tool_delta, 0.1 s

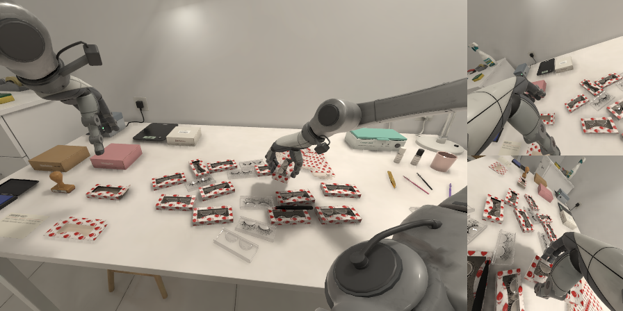R 158 360 507, 6 99 9, -84 0 55, 48, tips 13 18 134, 25 81 135, 6 82 135, -11 82 131. L -289 190 404, 14 99 4, 36 -1 -93, 104, tips 9 10 133, 25 -112 135, 6 -113 135, -11 -113 131. Camera 1190, 0 51 86, 100 0 0

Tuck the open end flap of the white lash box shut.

R537509481497501470485t501508499i499496500m500497500r500498500 L543512514497510522500
